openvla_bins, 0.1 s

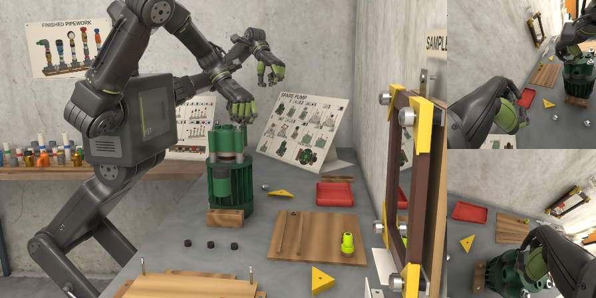R 55 -67 1157, 5 96 26, 72 14 -67, 2, tips 18 34 106, 18 58 108, 7 45 63, -10 43 56, -22 41 51. L 151 -207 1360, -4 100 1, -56 -3 83, 8, tips 18 -30 106, 18 -64 108, 6 -44 74, -10 -40 66, -22 -39 60. Base. Camera 487, -5 -97 -25

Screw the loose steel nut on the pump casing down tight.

128 128 128 129 140 131 0 128 128 128 128 128 128 128 128 128 128 128 128 128 128 128 129 128 128 128 128 128 23 128 128 128 128 128 128 128 128 128 128 128 128 128 128 128 128 128 128
